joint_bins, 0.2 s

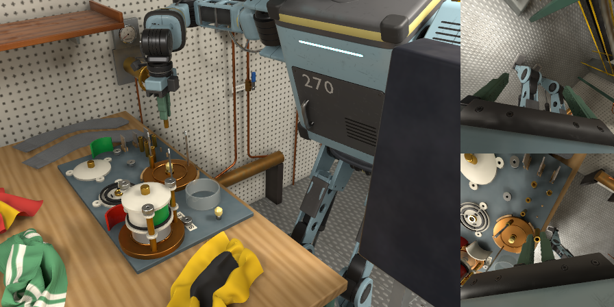R joints 88 89 -70 130 87 -87 100, 337 -409 958, 0 0 -100, -87 -50 0, 13. L joints -25 8 3 137 -156 84 -155, 153 221 708, 8 -29 -95, 37 -88 30, 110. Torso joints 448. Base. Camera 976 542 1487, -59 -63 -51, -72 69 -3

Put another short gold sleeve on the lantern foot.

140 107 131 139 134 111 158 21 128 128 128 128 128 128 128 255 128 128 128 128
